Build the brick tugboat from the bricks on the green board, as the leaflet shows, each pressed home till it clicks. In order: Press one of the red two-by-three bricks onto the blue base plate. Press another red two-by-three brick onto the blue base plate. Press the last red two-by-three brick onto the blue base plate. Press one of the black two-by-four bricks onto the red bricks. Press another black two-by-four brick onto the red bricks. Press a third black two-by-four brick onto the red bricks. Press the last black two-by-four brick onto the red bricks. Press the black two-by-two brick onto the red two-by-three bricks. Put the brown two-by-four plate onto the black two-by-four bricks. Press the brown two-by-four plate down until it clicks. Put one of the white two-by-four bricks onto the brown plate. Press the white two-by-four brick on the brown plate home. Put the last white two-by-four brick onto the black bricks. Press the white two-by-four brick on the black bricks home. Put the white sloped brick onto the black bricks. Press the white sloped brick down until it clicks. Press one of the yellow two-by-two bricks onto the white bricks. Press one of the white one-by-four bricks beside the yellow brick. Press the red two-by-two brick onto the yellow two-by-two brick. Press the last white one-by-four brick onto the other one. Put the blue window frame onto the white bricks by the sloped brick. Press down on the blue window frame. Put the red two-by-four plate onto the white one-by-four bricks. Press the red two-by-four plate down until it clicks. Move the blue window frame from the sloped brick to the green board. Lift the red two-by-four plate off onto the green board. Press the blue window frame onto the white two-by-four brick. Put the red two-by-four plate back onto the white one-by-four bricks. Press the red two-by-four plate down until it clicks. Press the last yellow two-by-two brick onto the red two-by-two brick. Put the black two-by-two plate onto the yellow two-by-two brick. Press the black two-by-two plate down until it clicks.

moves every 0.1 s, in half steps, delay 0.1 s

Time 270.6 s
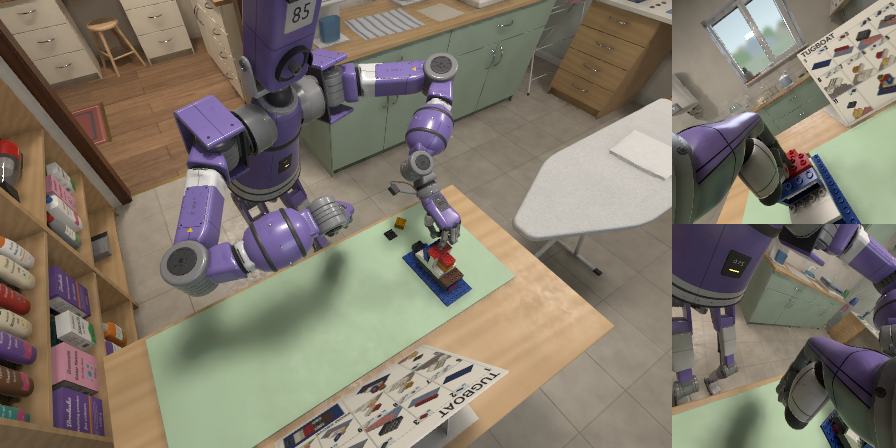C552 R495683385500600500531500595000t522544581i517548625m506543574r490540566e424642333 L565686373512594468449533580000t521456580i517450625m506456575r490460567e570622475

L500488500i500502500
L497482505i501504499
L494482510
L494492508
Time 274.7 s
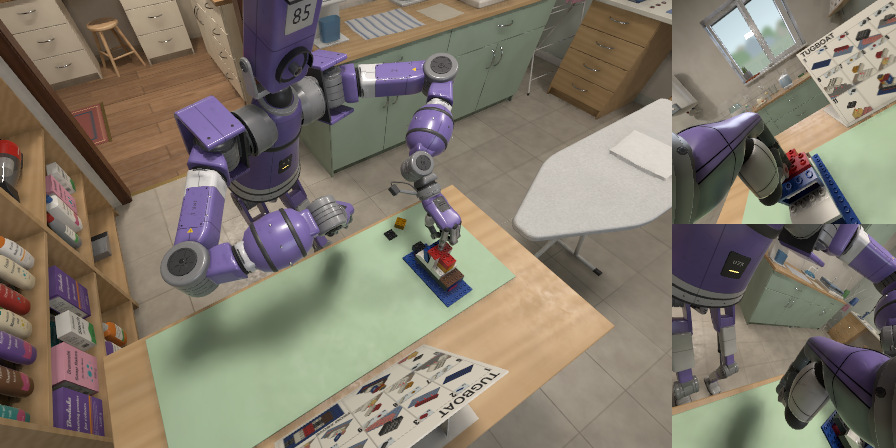C552 R495683385500600500531500595000t522544581i517548625m506543574r490540566e424643333 L565686372512594468450533580000t521456580i517451625m506456575r490460567e570622474

L500496502i500499500
L499488502
L497482505i499498501
L496484507i500501500
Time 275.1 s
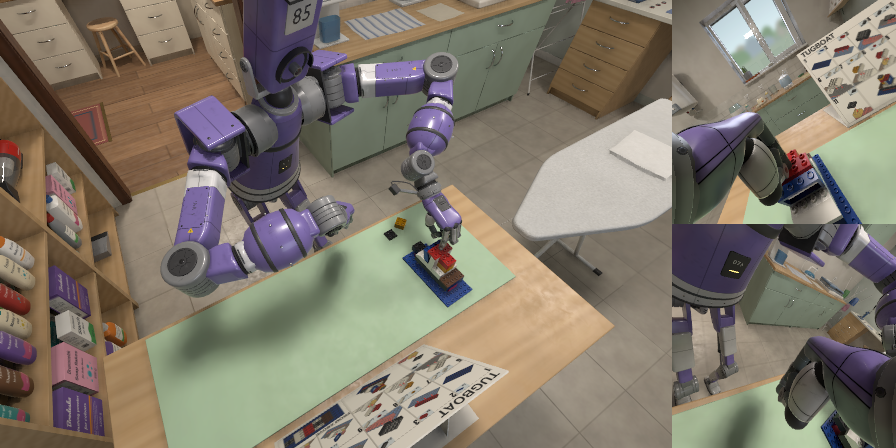C552 R495683385500600500531500595000t522544581i517548625m506543574r490540566e424643333 L565684373512594469450533580000t521456580i517451625m506456575r490460567e570621475

L497492505
L496504501e500496498
L498514500e498502492
L500520500
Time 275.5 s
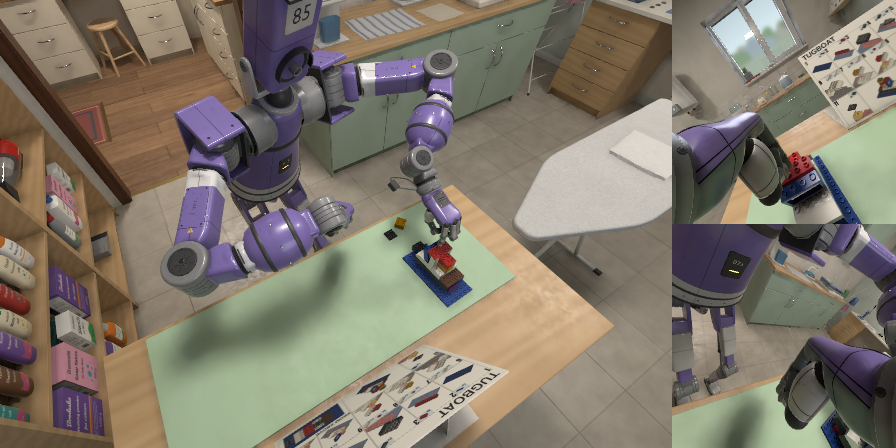C552 R495683385500600500531500595000t522544581i517548625m506543574r490540566e424642333 L564683373512594469450533580000t521456580i517452625m506456575r490460567e570620475

L500526500
L500528500i500502500
L499526502
L499520502i500502499
